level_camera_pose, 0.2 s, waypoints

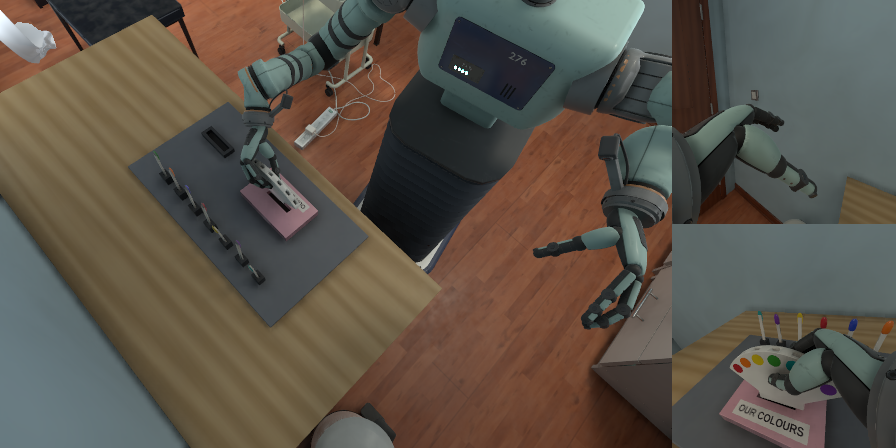R -83 723 402, 53 64 -55, -72 0 -69, 9, tips 13 29 104, 17 50 106, 3 50 105. L 314 435 114, -76 54 -36, -19 35 92, 81, tips 13 10 103, 18 -89 104, 3 -89 105. Base. Camera 829, 7 92 39, 100 -8 0
R479681350553564445428500431009t500500500i500500500m500500500 L578609279424554464481535592081t500500500i500500500m500500500 B500500500

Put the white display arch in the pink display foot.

R481683348553564445428500431000t501513496i500492498m500495498
